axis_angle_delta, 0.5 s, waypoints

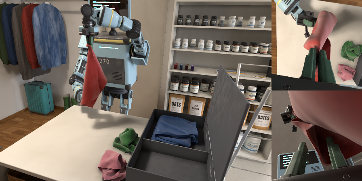R 428 44 1114, 7 38 92, 6 92 -38, 36. L 464 53 1327, -10 0 -100, 9 100 -1, 6. Base. Camera 1453 667 1467, -90 -28 -35, -31 95 4

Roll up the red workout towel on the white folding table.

right position: 0.2 0.0 3.4
left position: 0.0 0.0 0.0; rotation: -0.02 -0.07 1.00 0.2; gripper: 0.4
base: 0.0 0.0 0.0
